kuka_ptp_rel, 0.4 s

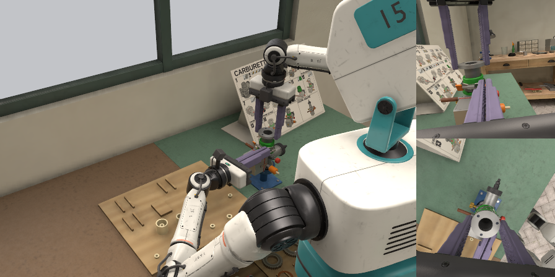R joints 105 6 -99 60 -73 91 -68, 544 -24 197, 0 0 -100, -85 -52 0, 57. L joints 21 31 -31 98 -64 41 -72, 506 3 150, 32 -95 0, -95 -32 5, 3. Torso joints 389. Base. Camera -437 557 914, 78 -30 -55, -36 -93 1

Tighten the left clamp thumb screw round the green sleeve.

R: GRIP(46.8)
L: PTP_REL {A1 -1.10, A2 -1.44, A3 2.10, A4 0.33, A5 -2.26, A6 1.89, A7 -14.60}
L: GRIP(0.0)
